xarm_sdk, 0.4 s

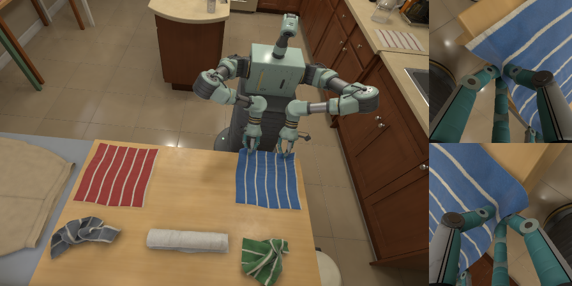R 444 -99 877, 53 0 -85, -85 0 -53, 5, tips 0 -17 147, 1 0 147, -12 7 147. L 445 81 878, 53 0 -85, 85 0 53, 1, tips 0 13 148, 6 -2 150, -6 -2 150. Base. Camera 1107 -300 1848, -58 2 -82, -7 99 7
right.set_servo_cartesian([444.0, -99.4, 876.9, -148.2, 0.1, -90.0])
right.set_gripper_position(32)
right.move_thumb(0.0, -17.2, 146.9)
right.move_index(0.9, 0.2, 146.6)
right.move_middle(-12.0, 7.2, 147.1)
left.set_servo_cartesian([444.6, 81.2, 877.7, 147.9, -0.1, 90.1])
left.set_gripper_position(8)
left.move_thumb(0.0, 13.4, 147.7)
left.move_index(5.6, -2.3, 149.7)
left.move_middle(-6.3, -1.9, 149.6)
base.move(0.0, 0.0, 0.0)

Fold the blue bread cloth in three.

right.set_servo_cartesian([444.1, -99.4, 876.9, -148.2, 0.0, -90.0])
right.set_gripper_position(14)
right.move_thumb(0.0, -18.8, 147.0)
right.move_index(2.9, 1.1, 147.1)
right.move_middle(-4.1, 2.5, 146.9)
left.set_servo_cartesian([445.0, 81.4, 876.6, 147.9, -0.1, 90.1])
left.set_gripper_position(234)
left.move_thumb(0.0, -14.6, 129.9)
left.move_index(-30.7, 18.0, 115.7)
left.move_middle(30.4, 17.8, 115.4)
base.move(0.1, -0.1, 0.0)
